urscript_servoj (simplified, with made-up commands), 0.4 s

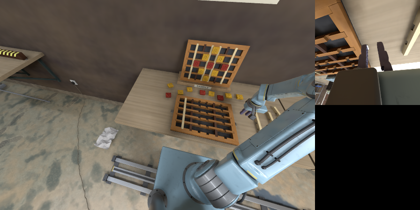R joints 42 38 17 105 -29 46 -25, 495 -253 71, 0 0 -100, -4 -100 0, 21. Torso joints 529. Base. Camera 11 202 657, 57 14 -81, 24 -97 0
servoj([0.7403, 0.6557, 0.3013, 1.8366, -0.5028, 0.8059, -0.4443])
rq_move(181)
set_torso([0.529])
set_base([0.000, 0.000, 0.0000])

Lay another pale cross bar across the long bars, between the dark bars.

servoj([0.8116, 0.7424, 0.2887, 1.6721, -0.5208, 0.8945, -0.5803])
